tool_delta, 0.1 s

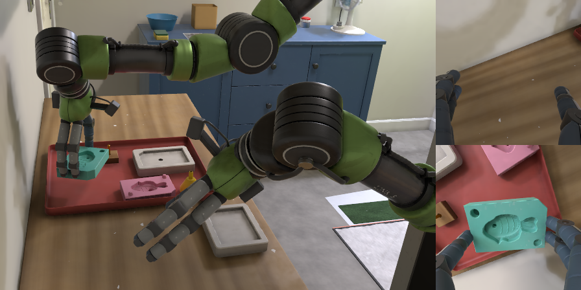R -251 454 857, -1 100 -1, -8 -1 -100, 97, tips 0 -57 146, 12 57 147, -12 57 147. L -47 366 518, -74 67 -9, 11 25 96, 126, tips 0 75 145, 12 -74 147, -12 -74 147. Base. Camera 532, 3 43 90, 100 -6 0

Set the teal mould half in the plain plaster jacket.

R499501500498498503486t500511501i500491501m500491501 L500500500 B500500500
